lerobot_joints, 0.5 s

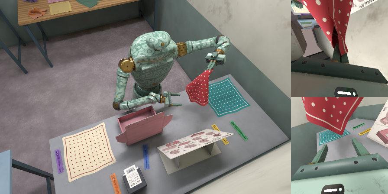R joints 52 32 -51 126 -137 40 -9, 481 48 941, 35 93 -15, 94 -35 0, 78. L joints 140 70 -87 114 138 -44 161, 514 175 1252, 54 -82 -19, 81 44 39, 2. Torso joints 195. Base. Camera 1017 -471 2039, -50 22 -84, 39 92 1
{"right_j1.pos": 52.4, "right_j2.pos": 31.9, "right_j3.pos": -51.2, "right_j4.pos": 125.8, "right_j5.pos": -136.5, "right_j6.pos": 40.1, "right_j7.pos": -9.4, "right_grip.pos": 71, "left_j1.pos": 140.1, "left_j2.pos": 69.8, "left_j3.pos": -87.0, "left_j4.pos": 114.0, "left_j5.pos": 137.7, "left_j6.pos": -44.3, "left_j7.pos": 160.6, "left_grip.pos": 2, "t1.pos": 195.3, "forward.pos": 0.0, "left.pos": 0.0, "turn_left.pos": 0.0}

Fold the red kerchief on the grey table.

{"right_j1.pos": 51.9, "right_j2.pos": 20.3, "right_j3.pos": -51.7, "right_j4.pos": 118.9, "right_j5.pos": -151.0, "right_j6.pos": 44.2, "right_j7.pos": -4.5, "right_grip.pos": 74, "left_j1.pos": 140.1, "left_j2.pos": 69.8, "left_j3.pos": -87.0, "left_j4.pos": 114.1, "left_j5.pos": 137.7, "left_j6.pos": -44.2, "left_j7.pos": 160.7, "left_grip.pos": 0, "t1.pos": 195.4, "forward.pos": -0.1, "left.pos": -0.1, "turn_left.pos": 0.0}
